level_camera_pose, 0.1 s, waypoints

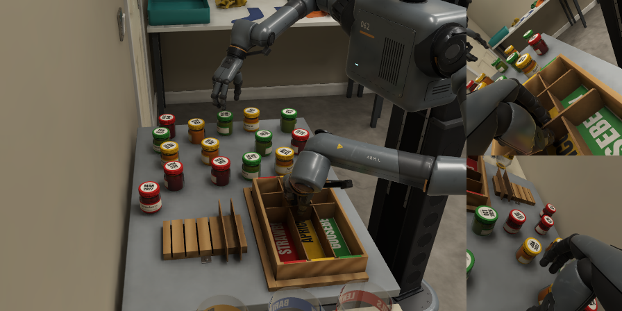R -12 638 1347, 0 100 0, -60 0 -80, 63, tips 16 7 123, 27 86 124, 6 87 124, -13 40 67. L 173 742 933, 1 100 6, 10 6 -99, 0, tips 17 -37 123, 24 -54 125, 6 -54 124, -14 -43 56. Camera 793, 0 53 85, 100 0 0
R497660587500600500440500420063t500500500i500500500m500500500r500500500 L543686483501600506510506401000t500500500i500500500m500500500r500500500

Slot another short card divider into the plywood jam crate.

R497660587500600499439500420062 L543685483501600506510506401010t500506500i501492500m500493500r500501502
